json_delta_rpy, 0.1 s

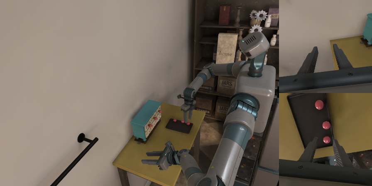R 460 -168 67, 3 1 -100, -33 -95 -2, 48. L 512 428 230, 90 0 -43, 0 -100 0, 48. Base. Camera 54 1116 1199, 46 -71 -53, -87 -48 -11

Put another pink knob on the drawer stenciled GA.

{"right": {"position": {"x": -0.3, "y": 0.1, "z": -0.3}}}
